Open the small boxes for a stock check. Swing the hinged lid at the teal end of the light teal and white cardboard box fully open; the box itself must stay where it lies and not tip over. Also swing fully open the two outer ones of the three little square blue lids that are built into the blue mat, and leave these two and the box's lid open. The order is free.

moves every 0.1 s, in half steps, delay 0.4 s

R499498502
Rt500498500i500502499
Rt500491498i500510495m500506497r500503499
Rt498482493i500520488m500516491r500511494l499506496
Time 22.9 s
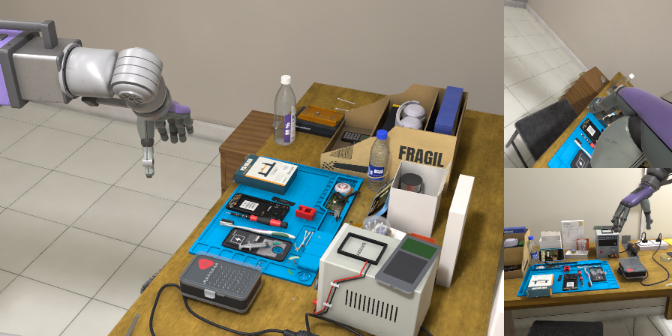C533 R461660507500600500518500598093t515490622i521603619m504605623r487605619l472601598e435610485

Rt499478487i500522483m500521485r500520487l498512491
Rt499482485i500517484m500520483r500520485l497518483
Rt500490489r500516486l498516483
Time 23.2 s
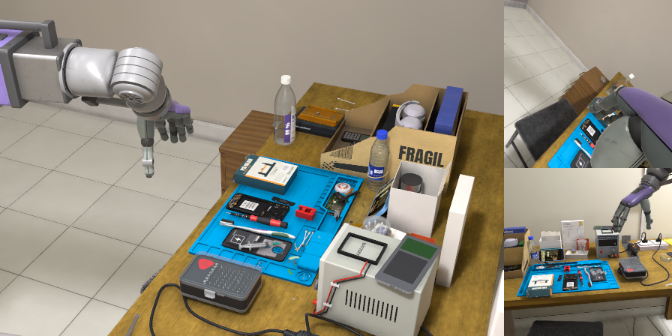C533 R461659507500600500518500598093t515489622i521605619m504605623r487605619l472601598e435610485

Rt501496494m500506494
Ri500501499r500504495l499505493
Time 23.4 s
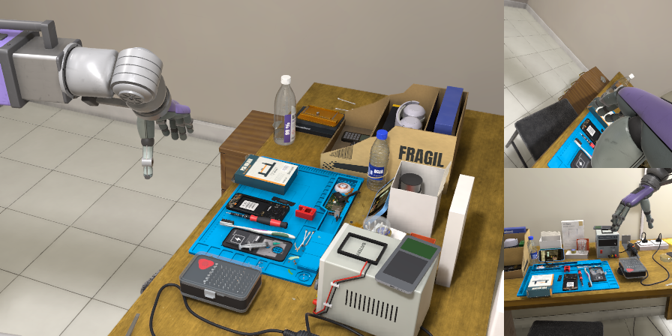C533 R461659507500600500518500598093t514477618i521618612m504616617r487612616l471605596e435610485

R499500502t501500500r500499500l500500499
R512510522500506500500t501503503i500496504m500496504r500494505l502496506
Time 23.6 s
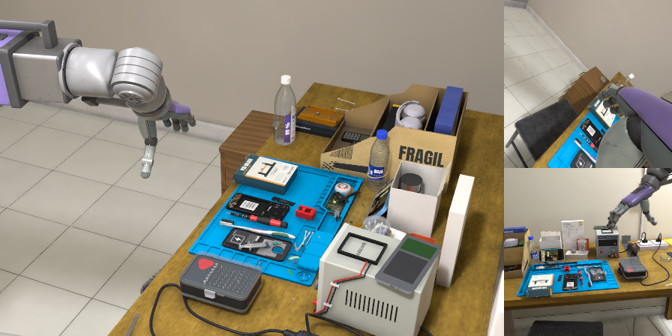C533 R461660507500600500518500598093t514465608i521629601m504628606r487626606l469617586e435610485

R534528554500516500500t501507505i500493507m500493507r500491508l503493509
R547538577500522500500t500509508i500490509m500490509r500489509l502493508
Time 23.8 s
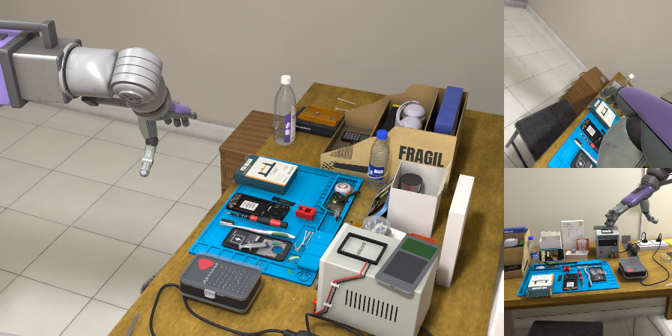C533 R461660507500600500518500598093t514463605i521630599m504632603r487632600l469623579e435610485

R552540585500522500500t500511508i500489509m500489509r500489509l502493508
R550540584499522497500t500511507i500489508m500489508r500489508l501492508
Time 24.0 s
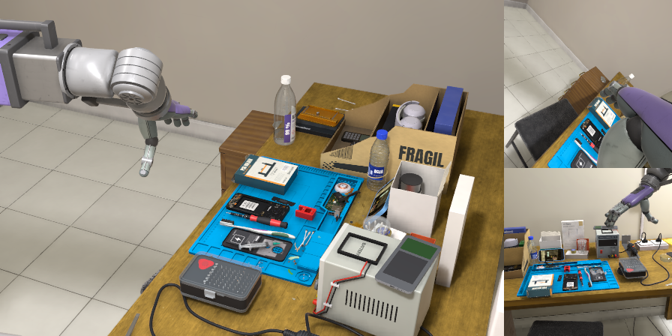C533 R461660508500600500519500598093t515463605i521630599m504632603r487631600l468623578e435610485

R551540582499524497500t500510505i500493505r500497503l501492507
R551540582501524498500t500508504i500495504m500495504r500496502l500496503
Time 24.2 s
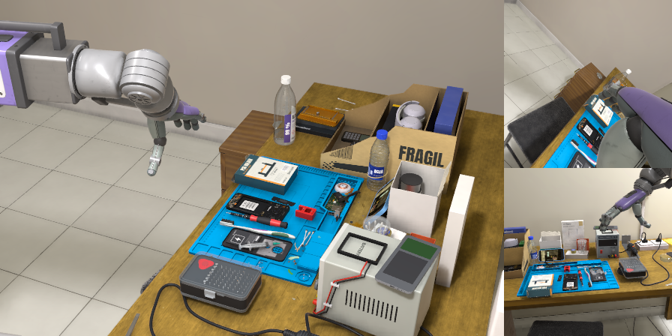C533 R465664514499600500526500597093t515467608i521626604m504627608r487625606l470618584e437612489

R551540582501524498500t500504503i500499500m501500500r500497502l500498502
R550540584501524498500t501517506i500488504m500493502r500497502
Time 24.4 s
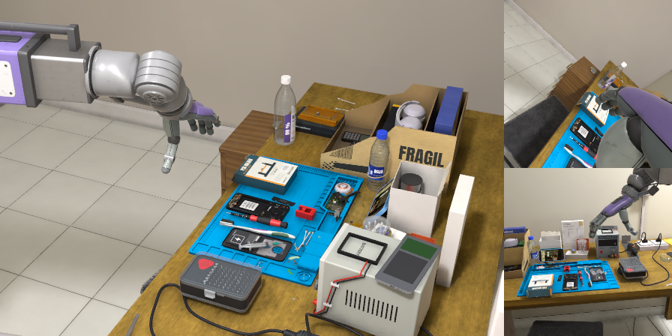C533 R471668523499600500533501594093t515474614i521619610m504620614r487618612l471614589e440616496

R550538584502522497500t500492495i500497501m500498501r500500501
R550540584501524496500t500494496r500499500
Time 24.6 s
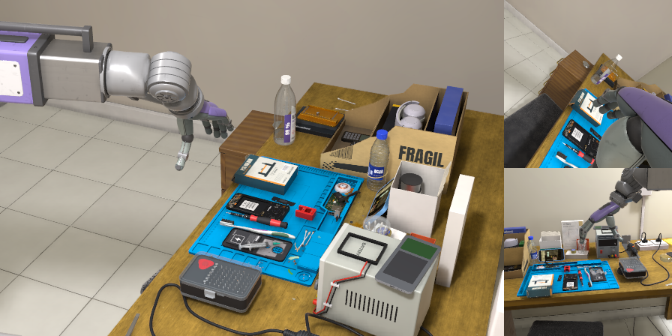C533 R477673532499600499541501591093t515480617i521614613m504615617r487615614l472609593e443620504

R551540582499524497500t499494497r500499500
R551540582501524498500t501527505i500491502m500493501
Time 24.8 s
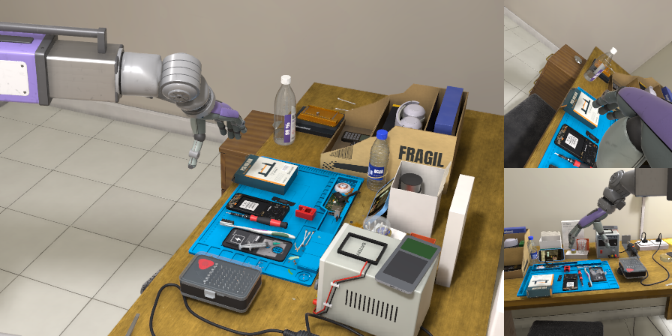C533 R482677540499600500549501587093t515484620i521612614m504614618r487612615l472608594e447623512

R553540583501524498500t505562500i499471505m500481503
R537530563501518498500t500496499i500503500m500501500r500501500
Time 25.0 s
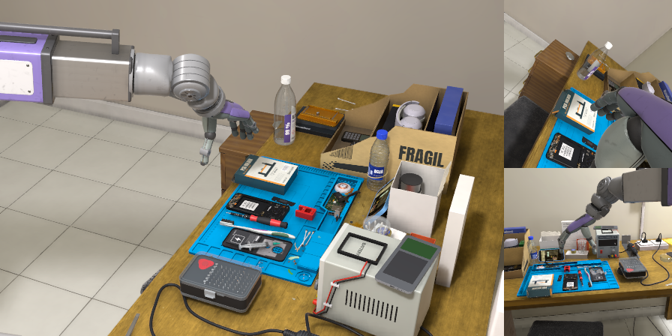C533 R488681549499600500556500583093t516485620i521607616m504611619r487613616l472608594e450627519

R516514530t499502500i500502500m500500501
Rt498464496i501517496m500511498
